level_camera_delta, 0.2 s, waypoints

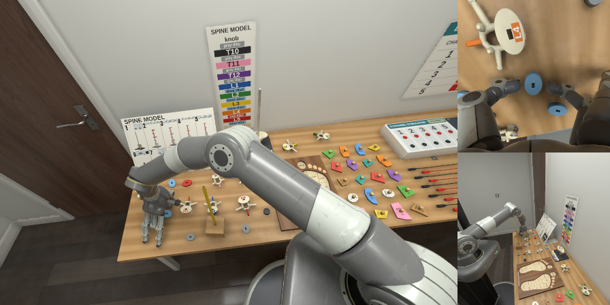R -340 851 367, 0 100 -2, -26 -2 -97, 46, tips 0 -36 158, 30 125 157, 0 33 160, -30 125 157. Base. Camera 858, -6 77 63, 100 8 0

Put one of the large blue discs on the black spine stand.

R500502500500500500501t500500500i500500500m500500500r500500500
